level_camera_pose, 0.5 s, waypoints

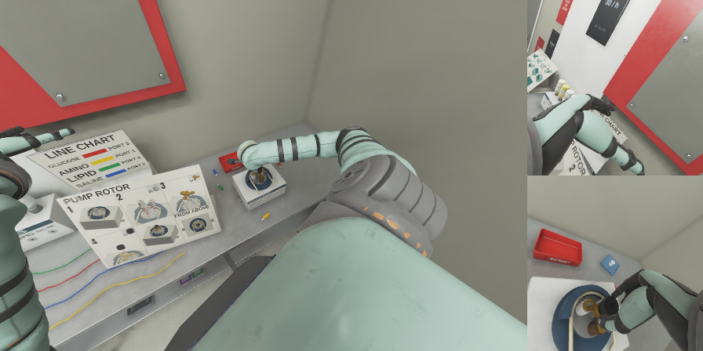R -21 563 480, 0 100 0, 28 0 96, 21, tips 13 16 104, 13 62 106, 5 36 62. L -396 201 255, 9 22 97, 99 -8 -8, 81, tips 13 10 103, 18 -89 104, 3 -89 105. Base. Head -45 52. Camera 723, 0 79 62, 100 0 0
R495641370500600500528500596021t500500500i500500500m500500500 L401550314509522597599492492081t500500500i500500500m500500500 B500500500 E500500

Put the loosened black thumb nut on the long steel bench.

R495641370500600500520500598014t500504501i500494500
